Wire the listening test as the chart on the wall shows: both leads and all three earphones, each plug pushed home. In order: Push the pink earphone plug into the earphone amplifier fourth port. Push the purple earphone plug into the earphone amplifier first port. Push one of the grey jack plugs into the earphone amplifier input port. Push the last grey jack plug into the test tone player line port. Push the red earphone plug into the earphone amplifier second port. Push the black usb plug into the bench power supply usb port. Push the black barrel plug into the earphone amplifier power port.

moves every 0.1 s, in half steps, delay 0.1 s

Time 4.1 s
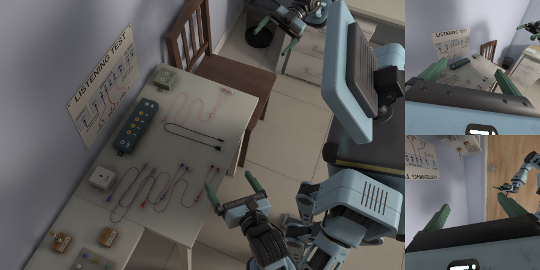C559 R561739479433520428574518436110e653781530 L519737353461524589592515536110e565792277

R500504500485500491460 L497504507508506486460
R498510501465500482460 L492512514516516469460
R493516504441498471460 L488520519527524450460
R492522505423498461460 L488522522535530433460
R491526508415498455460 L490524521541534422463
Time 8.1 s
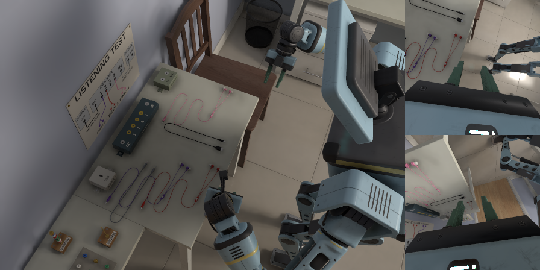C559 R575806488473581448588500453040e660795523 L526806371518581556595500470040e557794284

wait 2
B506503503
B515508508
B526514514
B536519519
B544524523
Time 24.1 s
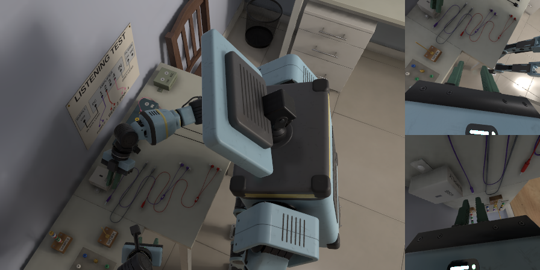C559 R418838388469577444588500452015e505803451 L462806330504581558600500493040e514794253

R475514452511498495500
R479528459510498494500
R488538477507498496500
R494540494
R499536503
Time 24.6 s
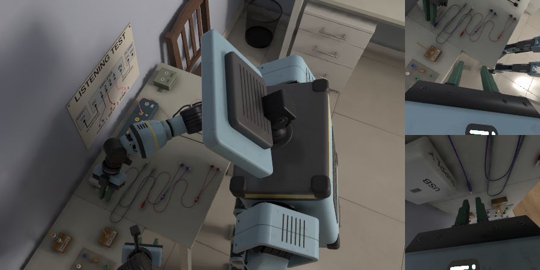C559 R414846380473582449588500453015e500796438 L462806330504581558600500493040e514794253

R500522500
R500514500
R500510500
R500510500
R500508500
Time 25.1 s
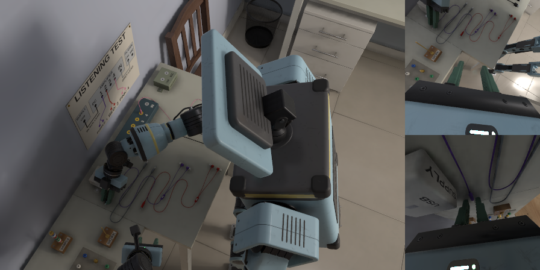C559 R414850380473582449588500453015e500796436 L462806330504581559600500493040e514794253

R500506500
R500504500
R500506500
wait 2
R502502499
R505500497
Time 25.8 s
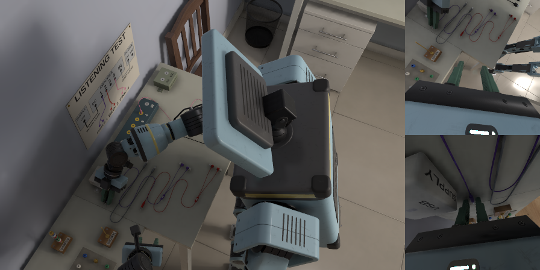C559 R414850380473582449588500453016e500796436 L462806330504581559600500493040e514794253

R511500495
R516500495
R511500502
R507500512
R507500515
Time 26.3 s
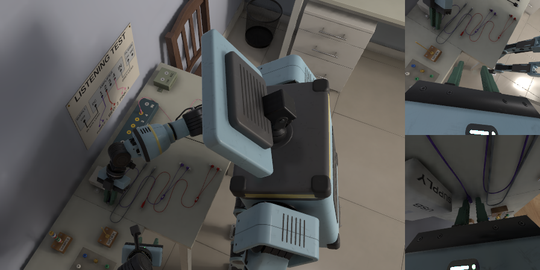C559 R417850380473582449588500453015e502800439 L462806330504581559600500493040e514794253

R506500513
R504500507
hold
R500500500
hold
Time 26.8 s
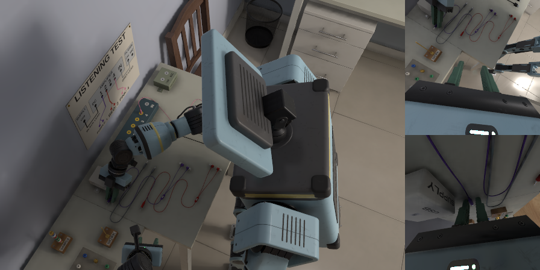C559 R417850382473582449588500453015e503801441 L462806330504581559600500493040e514794253

hold
R501500502
R501502502500500500484
hold
hold
R500502500
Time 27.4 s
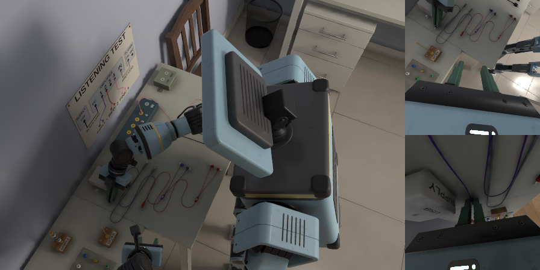C559 R417850382473582449588500453007e503801441 L462806330504581559600500493040e514794253

R500500500
R500486500e495494510
R500466500
R498436501506496501500
R499414503510490505500
R506402513521482510500
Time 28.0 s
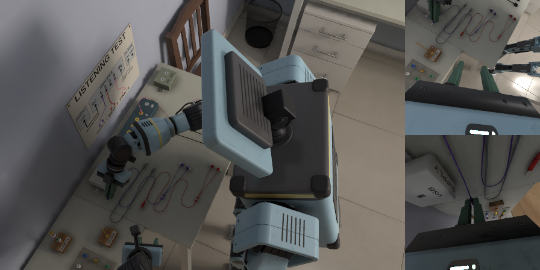C559 R417837382473583451590504456007e501797445 L462806330504581559600500493040e514794253

R513404525532474513500
R525422543538466516500e483460544
R537448562542462518500e495472563
R542474573545462519500e505484568
R544490577546460521500e511490566
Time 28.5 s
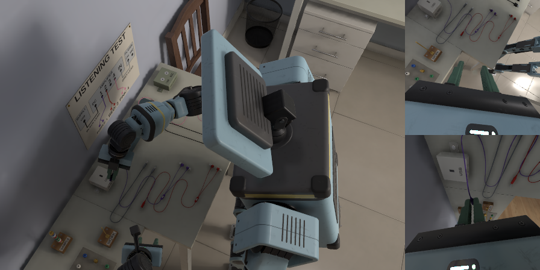C559 R425819395469592475595529491007e498790458 L462806330504581559600500493040e514794253

R542496573546458521500e516488566
R540498571548460519500e516486563
R539498570548460519500e518484562
R538498568548460519500e522482564
R536494567546460521500
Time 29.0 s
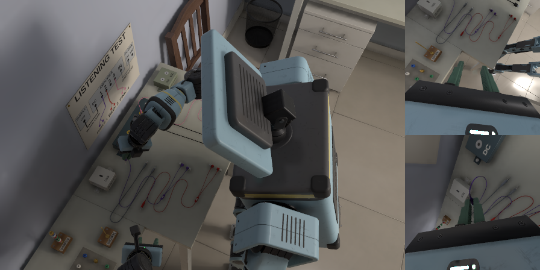C559 R436818415455589502581540542007e503786476 L462806330504581559600500493040e514794253

R536494567546460521500
R537494569546460521500
R538494568546460521500
R534496573545462519500e548472569
R523500578543462520500e555470569
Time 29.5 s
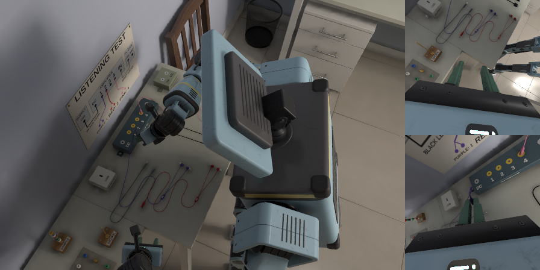C559 R446817434434573518550525583007e514780494 L462806330504581559600500493040e514794253

R493514578541464519500e554478558
R461530572538468516500e541490538
R434544556530474514500e519500514
R426554540521480510500e501510497
R442552525510490505500e493516488
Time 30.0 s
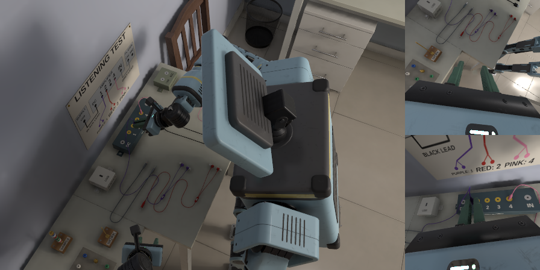C559 R435825451420557518523501597007e522778503 L462806330504581559600500493040e514794253

R466542514504496502500e494516487
R487524506
hold
hold
R499500498
R499502498
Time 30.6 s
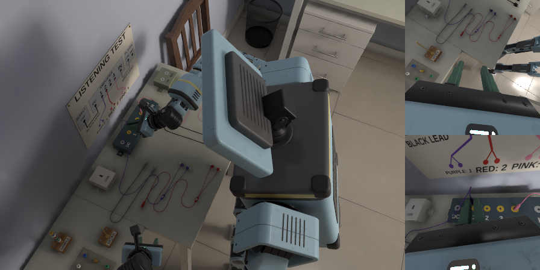C559 R431831453419556518521500598007e522780501 L462806330504581559600500493040e514794253

R499508498
R499514498
R499518498
R501520497
R501520497
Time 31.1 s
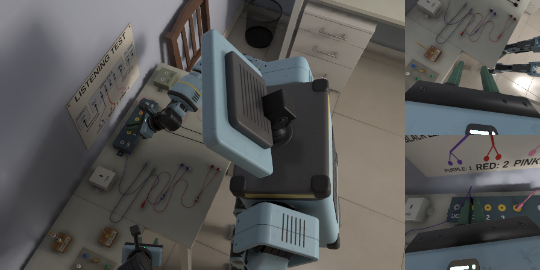C559 R430834453419556518521500598007e522782500 L462806330504581559600500493040e514794253

R500516500
hold
hold
hold
hold
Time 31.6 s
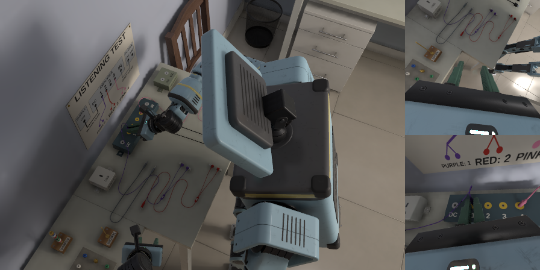C559 R430837453419555518522499598007e522783500 L462806330504581559600500493040e514794253

R501514497
R502524496
R503530498
R503532498e497506495
R503530498
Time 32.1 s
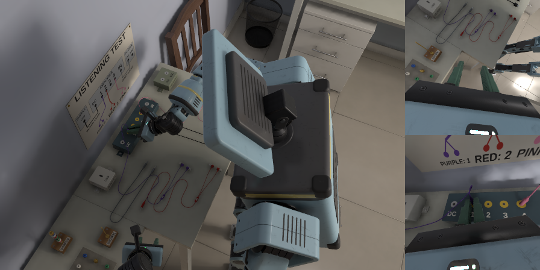C559 R430840453417553519522499598007e522785499 L462806330504581559600500493040e514794253

R503520498
R503512498
R503504498
R502498496
R502496496
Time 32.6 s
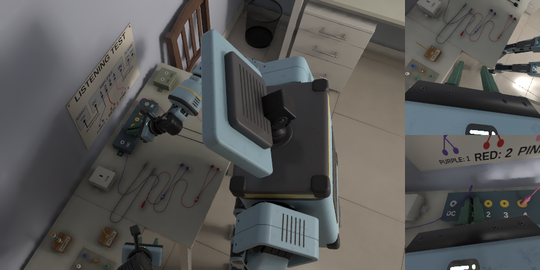C559 R430840453419555518522499598007e522784499 L462806330504581559600500493040e514794253

R502494496
hold
hold
R502500499500500500500
hold
hold
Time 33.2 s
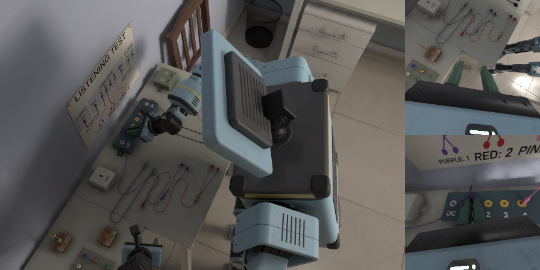C559 R430840453419556519522499598007e521784499 L462806330504581559600500493040e514794253

hold
R500500500
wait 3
R500500500500500500515
hold
hold
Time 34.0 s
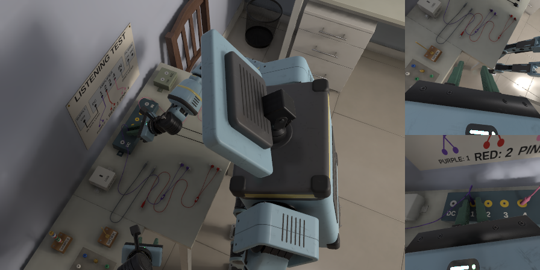C559 R430840453419556518522499598022e521784499 L462806330504581559600500493040e514794253

hold
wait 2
R518486495
R539468490
R564452488497502499500
R579444490493506497500e529476531
